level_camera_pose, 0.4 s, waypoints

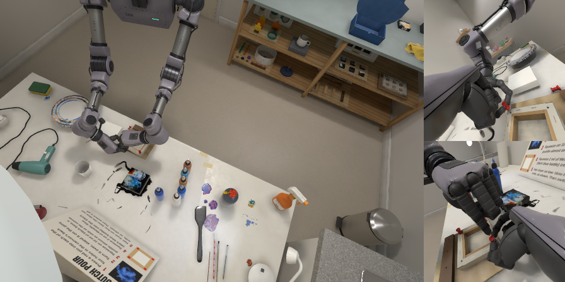R -291 1119 530, 60 69 41, 43 15 -89, 1, tips 15 34 109, 22 55 110, 5 45 63, -12 43 56, -28 40 51. L -287 1076 524, -42 91 1, 91 42 -3, 0, tips 21 -44 80, 20 -47 124, 5 -44 74, -11 -40 66, -27 -38 60. Base. Camera 1914, 13 88 46, 99 -14 0
R427780382560569541543515411001t500500500i500500500m500500500r500500500l500500500 L428769381458591501591542497000t500500500i500500500m500500500r500500500l500500500 B500500500

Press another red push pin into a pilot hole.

R428780382560569541543515411000t501506498i499495497r500499501 L428771381i500501500m500500501
